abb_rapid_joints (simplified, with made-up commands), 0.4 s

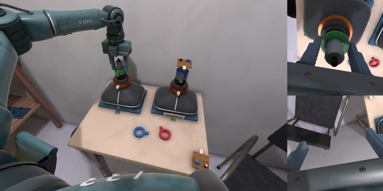R joints -14 139 35 88 137 -101 24, 397 -316 473, 0 0 -100, 0 100 0, 110. L joints 105 47 -108 74 -79 86 34, 549 339 205, 0 1 -100, 16 -99 -1, 51. Torso joints 325. Base. Head 23 44. Camera 105 32 537, 66 28 -69, 39 -92 0
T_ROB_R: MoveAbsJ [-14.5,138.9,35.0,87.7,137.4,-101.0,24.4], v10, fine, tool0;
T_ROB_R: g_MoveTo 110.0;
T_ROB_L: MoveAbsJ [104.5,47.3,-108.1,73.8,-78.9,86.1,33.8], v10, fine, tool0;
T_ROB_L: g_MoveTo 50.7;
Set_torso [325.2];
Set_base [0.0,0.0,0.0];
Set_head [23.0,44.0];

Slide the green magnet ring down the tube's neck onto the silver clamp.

T_ROB_L: MoveAbsJ [104.5,47.4,-108.1,74.1,-79.0,86.0,34.0], v10, fine, tool0;
T_ROB_L: g_MoveTo 72.4;
